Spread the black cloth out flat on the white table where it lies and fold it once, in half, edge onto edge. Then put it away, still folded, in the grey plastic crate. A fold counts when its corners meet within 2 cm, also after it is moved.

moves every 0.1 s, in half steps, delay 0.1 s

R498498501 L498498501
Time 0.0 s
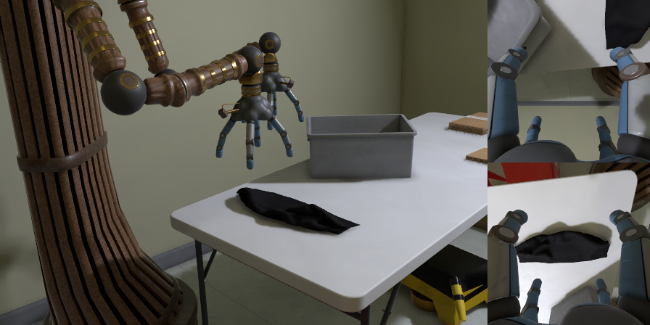C519 R500619625500600500513500599195t500390679i609500679m500609679r391500679e421555557 L520616725500600500487500401195t500610679i610500679m500390679r390500679e421578731

Li503500499r497500499
Li513500495r487500495
Li523500489r477500489
Li525500486r471500483
Li523500484r477500484
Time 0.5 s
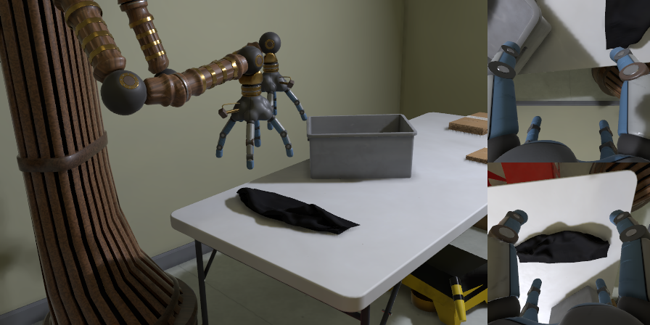C519 R500619625500600500513500599195t500390679i609500679m500609679r391500679e421555557 L520616725500600500487500401195t500610679i626500672m500390679r374500672e421578731

Li515500488r486500489
Li510500492r493500494
hold
hold
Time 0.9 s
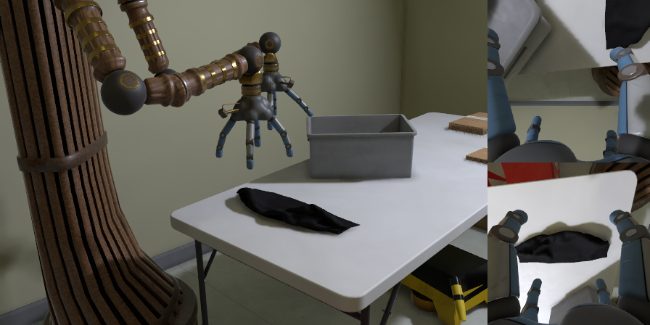C519 R500619625500600500513500599195t500390679i609500679m500609679r391500679e421555557 L520616725500600500487500401195t500610679i647500657m500390679r354500658e421578731

Ri503500499r497500499
Ri513500494r487500494
Ri523500489r477500489
Ri526500486r474500486
Ri522500486r478500486
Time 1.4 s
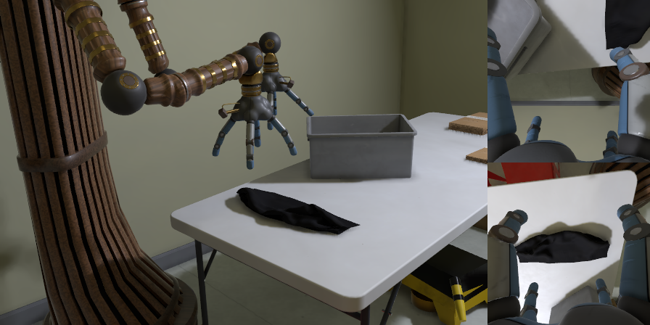C519 R500619625500600500513500599195t500390679i626500672m500609679r374500672e421555557 L520616725500600500487500401195t500610679i646500657m500390679r354500658e421578731

Ri515500488r485500488
Ri509500492r491500492
hold
Rt500501500 Lt500499500m500501500
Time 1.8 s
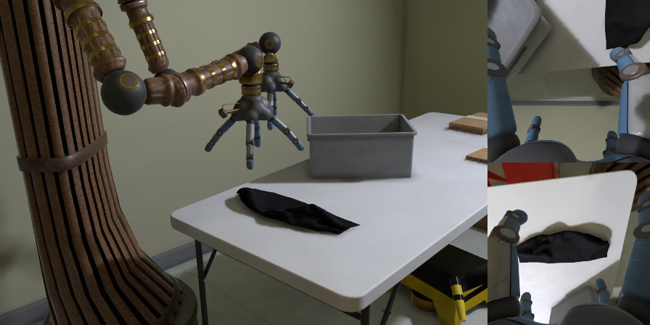C519 R500619625500600500513500599195t500390679i644500659m500609679r356500659e421555557 L520616725500600500487500401195t500610679i646500657m500390679r354500658e421578731

R507492497500504500500t500506500m500494500 Lt500494500m500506500
R524480491500508500500t500511500m500489500 Lt500488500m500512500
R545466483500514500500t500511500m500489500 Lt500489500m500511500
R565454479500520500500t500509500m500489500 Lt500491500m500511500
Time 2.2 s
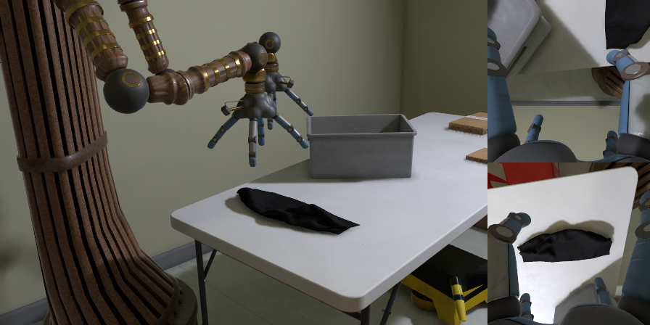C519 R504616623499600500517500599183t500399679i645500658m500601679r355500658e423554557 L520616725500600500487500401182t500601679i646500657m500399679r354500658e421578731

R574448474499522498500t500506500m500489500 Lt500494500m500511500
R577444471499524498500t500505500m500489500 Lt500495500m500511500
R577444471499524498500t500505500m500489500 Lt500495500m500511500
R578442473499524498500t500507500m500489500e562452504 Lt500493500m500511500
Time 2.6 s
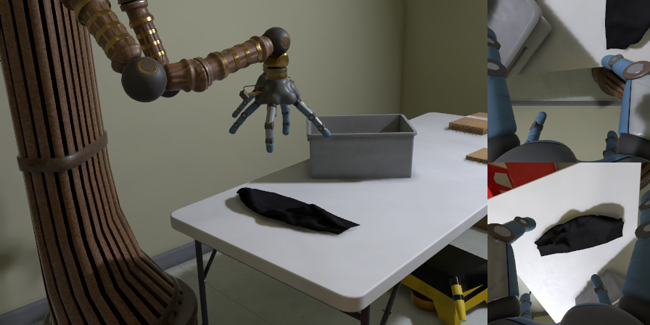C519 R521604617499600500534500594161t500408679i645500658m500588679r355500658e434548559 L520616725500600500487500401160t500592679i646500657m500412679r354500658e421578731

R578442473499524498500t500508500m500489500 Lt500492500m500511500
R579442470501524497500t500508500m500489500 Lt500492500m500511500
R577444471501526497500t500508500m500489500 Lt500492500m500511500
R578444473499526498500t500508500m500489500 Lt500492500m500512500
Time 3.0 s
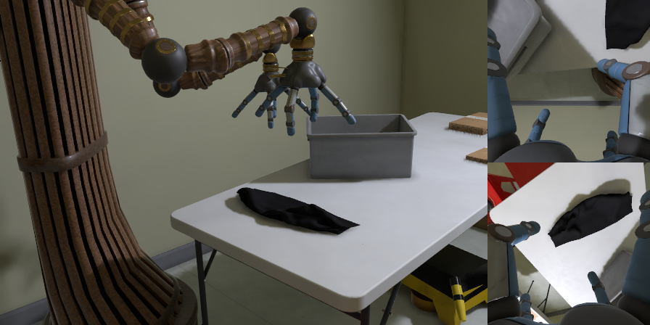C519 R539592610499600500552500586139t500417679i645500658m500575679r355500657e447538561 L520616725500600500487500401138t500583679i646500657m500425679r354500658e421578731

R578444473499524498500t500508500m500488500 Lt500492500m500512500
R576442473499524498500t500508500m500488500e558436521 Lt500492500m500512500
R570446474499522498500t500508500m500488500e554434521 Lt500492500m500512500
R562454478498518496500t500510500m500487500 Lt500490500m500512500
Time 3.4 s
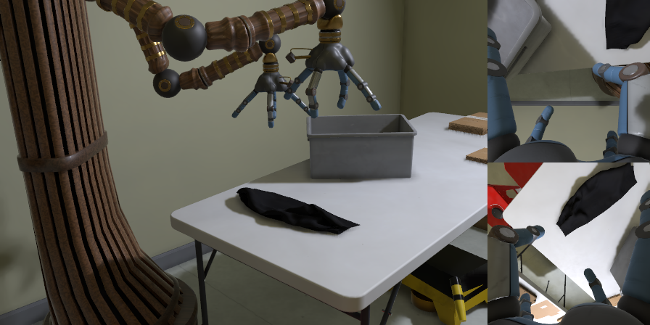C519 R557580604499600500567500574115t500427679i645500658m500561679r355500657e460525565 L520616725500600500487500401114t500573679i646500657m500439679r354500658e421578731

R547464483498514496500t500511500m500487500 Lt500489500m500513500
R532474487499510498500t500512500m500487500 Lt500488500m500513500
R516484492499506498500t500512500m500487500 Lt500488500m500513500
R504492498t500513500m500487500 Lt500487500m500513500
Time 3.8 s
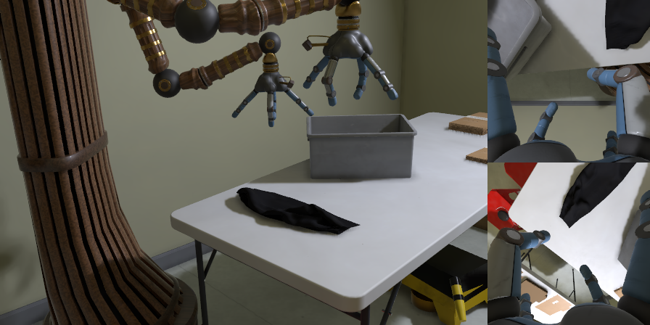C519 R567573600499600500575500567083t500442679i645500658m500545679r355500657e468514569 L520616725500600500487500401082t500557679i646500657m500456679r354500658e421578731

Rt500513499m500487499 Lt500487500m500513500
Rt500513499m500486499 Lt500487500m500513500
Rt500513500m500488500 Lt500487499m500512499
Rt500512500m500495500 Lt500487499m500507499
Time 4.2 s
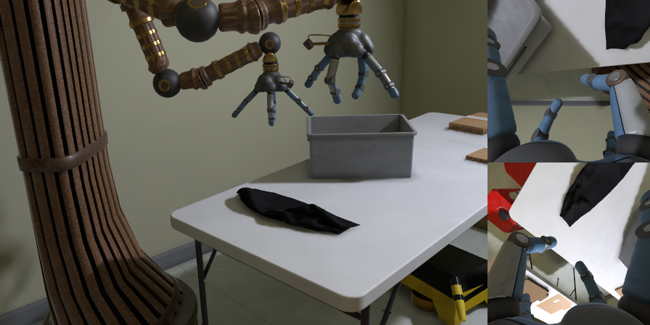C519 R567573600500600500575500567051t500459679i645500658m500529679r355500657e468515569 L520616725500600500487500401051t500541679i646500657m500471679r354500658e421578731

Rt500511500m500496500 Lt500487500m500505500
R496498500t500512500 L496498502t500489500m500502500
Rt500502498i500500501m500493497r500500501 Lt500498499i499500501m500506498
Rt500509495i497500503m500481491r503500503 Lt500491495i496500503m500516492r506500505
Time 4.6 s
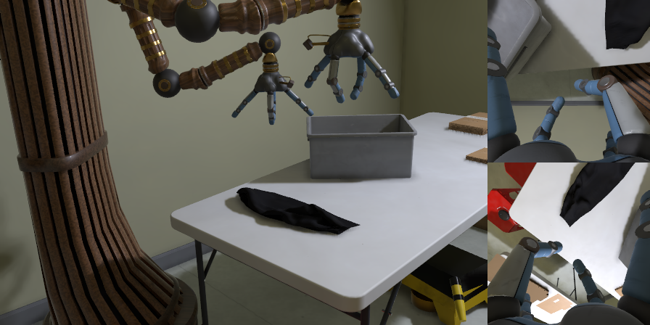C519 R567573600500600500575500567035t500471679i646500657m500526679r354500657e468515569 L520616725500600500487500401033t500528679i646500657m500475679r354500658e421578731

R496498502t500503500i500500501m500500501r500500501 Lt500499500i499500500m500502499r499500500
Rt500507499i498500502m500495498r502500502 Lt500493498i498500501m500507497r503500502
Rt500494503i501500499m500510504r499500499 Lt500490496i493500506m500510494r508500506
Rt500499502i501500499m500506502r499500499 Lt500503502i502500499m500493503r498500498
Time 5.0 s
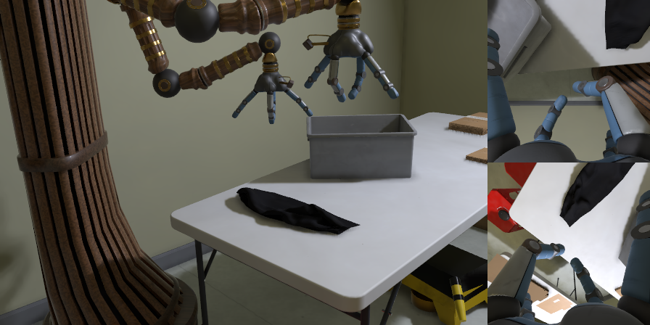C519 R567573600500600500575500567023t500476677i645500659m500518676r355500659e468515569 L520616725500600500487500401015t500521675i643500660m500486674r358500661e421578731

Rt500499502 L500496496499502498500t500504504
L504492489499508498500t500506504i505500496
L509486482496514497500
L516480473496518495500
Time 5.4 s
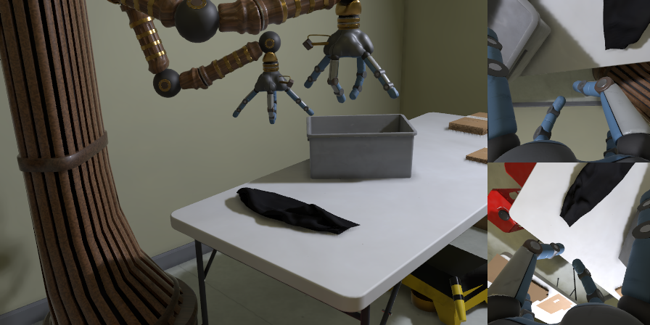C519 R567573600500600500575500567030t500475679i646500658m500524678r354500658e468515569 L522615722501600499482499402028t500525679i646500658m500476678r355500658e422578730

L522476466495524494500
L524470458494530492500e526492503
L526462452493534490500e529490506
L528456447492540488500e533488504
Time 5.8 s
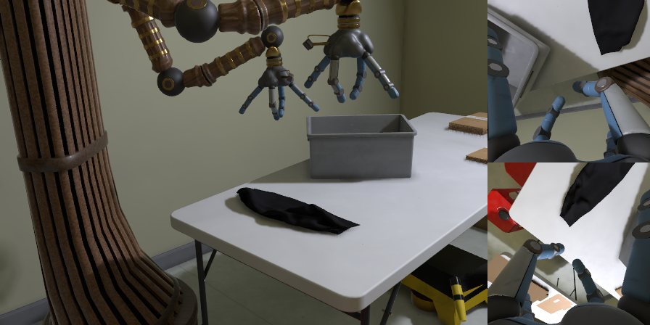C519 R567573600500600500575500567030t500475679i646500658m500524678r354500658e468515569 L527609714505600495463497407029t500524679i645500658m500476679r355500658e425577730

L529450440491546486500e537488503
L530442437492550484500e541486503
L530436433494554483500e545482506
L528432432495558480500e548478508
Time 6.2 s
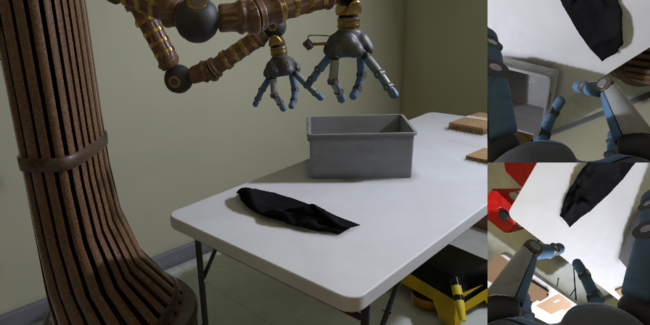C519 R567573600500600500575500567030t500475679i646500658m500524678r354500658e468515569 L534598700513598487432499427029t500524679i645500658m500476679r355500658e432575731

L524428434497560479500e549478510
L519424432499564478500e552476511
L513420434502566477500e553472515
L508422437504568476500e553470519
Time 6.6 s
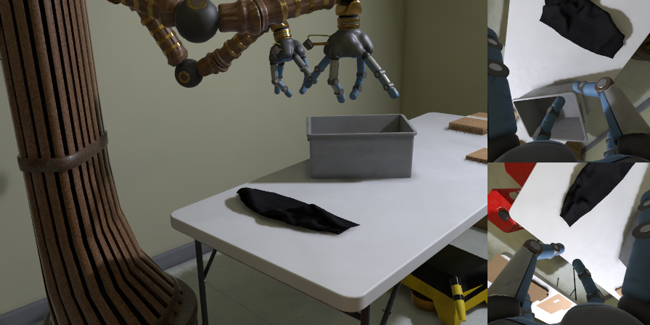C519 R567573600500600500575500567030t500475679i646500658m500524678r354500658e468515569 L540582684520596478406512467029t500524679i645500658m500476679r355500658e442570733

L500428438506572475500e552468522
L493432442509574476500e551466525
L484438448511574475500e552464526
L478448453513574476500e549464530
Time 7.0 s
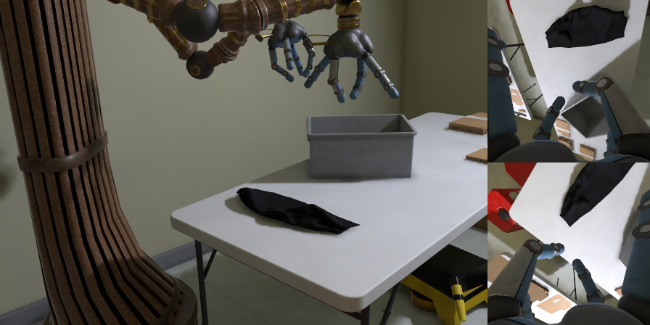C519 R567573600500600500575500567030t500475679i646500658m500524678r354500658e468515569 L540566670524593473408531523029t500524679i645500658m500476679r355500657e453563738

L472458458515574480500e548462533
L466466465518572481500e545460534
L461476474518572483500e541460536
L458486480519572484500e537460538
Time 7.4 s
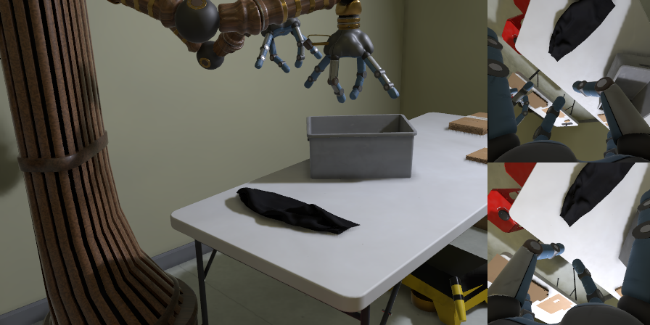C519 R567573600500600500575500567030t500475679i646500658m500524678r354500658e468515569 L532557661523593472447536577029t500524679i645500658m500476679r355500657e464553747

L456496490521570488500e536460539
L454504497520568491500e531460538
L453510504519564493500e528460540
L452516511520560495500e527460538
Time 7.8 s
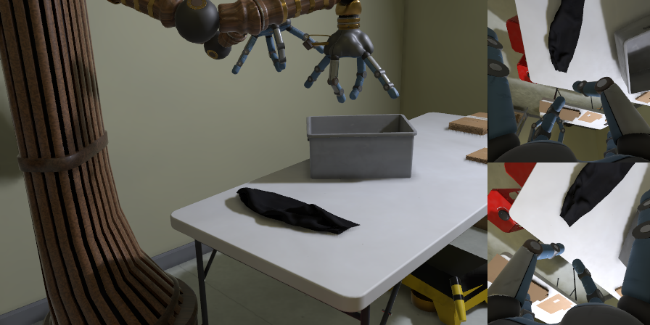C519 R567573600500600500575500567030t500475679i646500658m500524678r354500658e468515569 L524558659519595476492526596029t500524679i645500658m500476679r355500657e470547754

L453522517522558499500e523462536
L456524523521554501500e520464533
L457524527519550502500e517466532
L459524530517546503500e515468533
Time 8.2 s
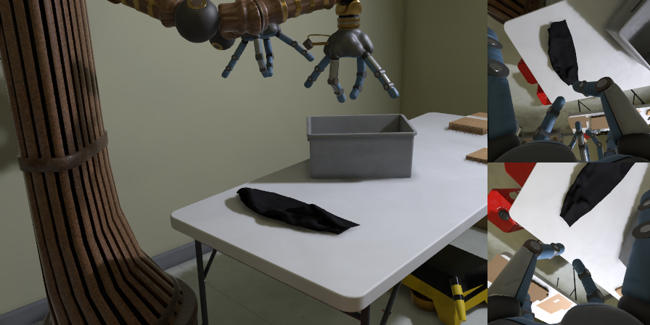C519 R567573600500600500575500567030t500475679i646500658m500524678r354500658e468515569 L513563664512598485534510593029t500524679i645500658m500476679r355500657e474539762

L462524531516542506500e512470530
L465524529514536507500e509474524
L470520530511532506500e508476523
L472518526510526507500e507480519
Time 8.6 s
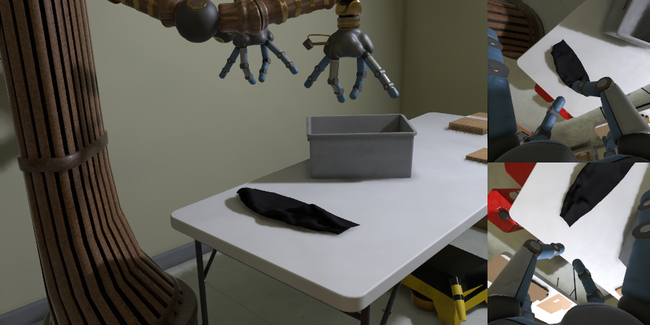C519 R567573600500600500575500567030t500475679i646500658m500524678r354500658e468515569 L504570671505600494564501577029t500524679i645500658m500476679r355500657e476532771

L478514524510522507500e507482515
L481510520507518506500e505486511
L485508516504512505500e503490507
L489504510504506503500e504494503
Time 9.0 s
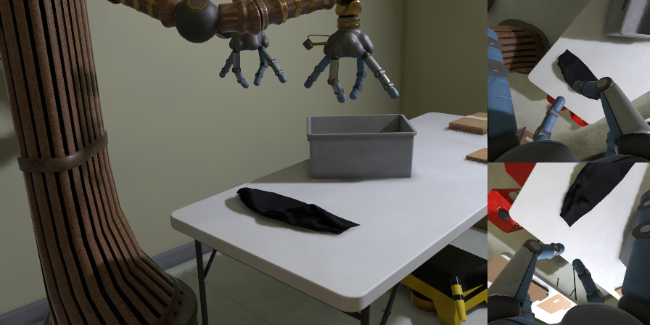C519 R567573600500600500575500567030t500475679i646500658m500524678r354500658e468515569 L500573676500600499574500567029t500524679i645500658m500476679r355500657e477529774

hold
hold
L497500499500500500500
R496500502 L498502501
R496506502e505504506 L498508501e502506499
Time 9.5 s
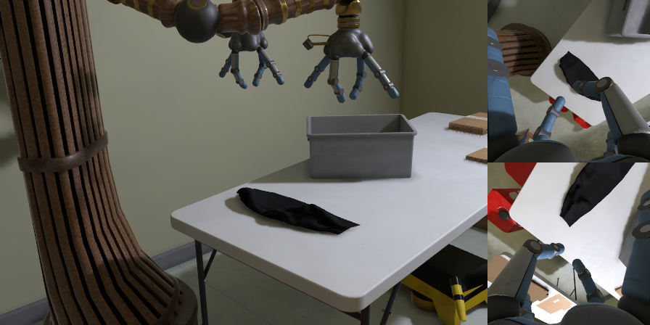C519 R567573600500600500575500567030t500475679i646500658m500524678r354500658e468515569 L500573676500600500575500567029t500524679i645500658m500476679r355500657e477529774

R496516502e505512506 L498516501e502516499
R497524499e506522508 L498524501e501526497
R497530499e506530508 L498532501e501532497
R498540501e506536508 L497540499e502538499
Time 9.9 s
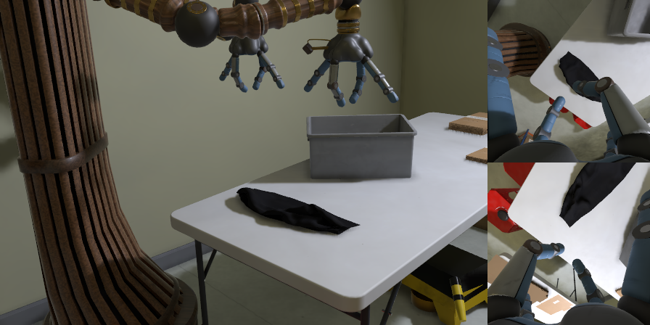C519 R567577600500600500575500567030t500475679i646500658m500524678r354500658e468521569 L500578676500600500575500567029t500524679i645500658m500476679r355500657e477534774

R498546501e506540508 L497546499e499544498
R496548502e504540509 L496548502e497546499
R496542500e503538507 L496542502e500542500
R496540500e505538506 L498540501e502540499
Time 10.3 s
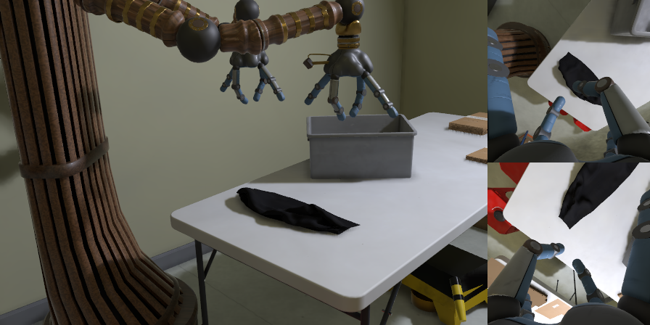C519 R567588600500600500575500567030t500475679i646500658m500524678r354500658e467530569 L500589676500600500575500567029t500524679i645500658m500476679r355500657e476544775

R498538501e506538508 L498540501e501540497
R498540501e506536508 L498540501e501540497
R498536501e505534506 L498536501e501538497
R496536500e505536506 L497538499e501538497
